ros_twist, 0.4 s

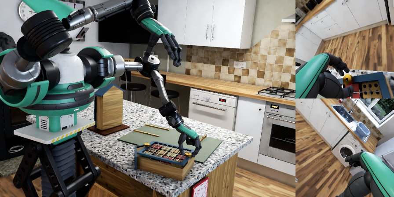R 431 8 526, 0 0 -100, 100 0 0, 96, tips 15 -12 123, 21 106 124, 4 106 125, -13 107 122, -28 104 102. L 460 296 97, 0 1 -100, -93 -38 0, 32, tips 16 -23 124, 24 -70 126, 6 -70 125, -10 -40 64, -22 -39 57. Base. Camera 797 -815 608, -43 87 -23, 89 45 5

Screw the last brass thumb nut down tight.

right_twist: {linear: {x: 0.000, y: 0.000, z: 0.000}, angular: {x: 0.00, y: 0.00, z: 0.00}}
right_gripper: {position: 0.096}
right_thumb: {thumb_x: 0.000, thumb_y: 0.000, thumb_z: 0.000}
right_index: {index_x: 0.000, index_y: 0.000, index_z: 0.000}
right_middle: {middle_x: 0.000, middle_y: 0.000, middle_z: 0.000}
right_ring: {ring_x: 0.000, ring_y: 0.000, ring_z: 0.000}
right_little: {little_x: 0.000, little_y: 0.000, little_z: 0.000}
left_twist: {linear: {x: 0.002, y: -0.001, z: -0.001}, angular: {x: 0.00, y: 0.00, z: 0.00}}
left_gripper: {position: 0.006}
left_thumb: {thumb_x: -0.001, thumb_y: -0.013, thumb_z: -0.001}
left_index: {index_x: 0.000, index_y: 0.013, index_z: -0.003}
left_middle: {middle_x: 0.000, middle_y: 0.017, middle_z: 0.000}
left_ring: {ring_x: 0.000, ring_y: 0.000, ring_z: 0.003}
left_little: {little_x: 0.000, little_y: 0.001, little_z: 0.004}
cmd_vel: {linear: {x: 0.000, y: 0.000}, angular: {z: 0.000}}
